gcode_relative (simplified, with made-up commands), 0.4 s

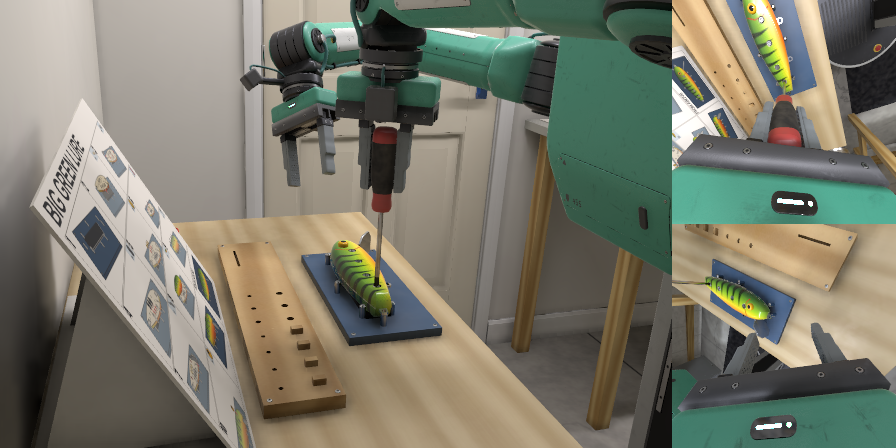R 514 -240 111, 0 50 -86, 50 -75 -44, 70. L 488 20 174, 0 0 -100, -85 53 -1, 29. Base. Camera 747 725 387, -26 -90 -34, -96 27 3

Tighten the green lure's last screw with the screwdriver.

T2 G91 G1 X1.4 Y-0.5 Z-0.1 A-0.1 B0.2 C-51.1 S18.7
